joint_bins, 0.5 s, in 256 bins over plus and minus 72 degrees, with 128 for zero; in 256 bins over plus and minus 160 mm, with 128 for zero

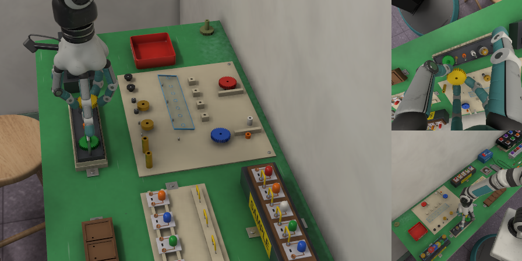R joints -3 7 137 0 36 7, 411 20 121, 0 0 -100, 100 -7 0, 36, tips 0 -26 147, 98 -32 141, 15 21 147, -15 22 147, -104 -34 137. Torso joints 668. Base. Camera 64 -922 904, 41 63 -66, 85 -53 1

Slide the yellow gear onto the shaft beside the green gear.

128 129 129 128 127 128 34 128 128 128 128 128 128 128 128 128 128 128 128 128 128 128 128 128 128 128
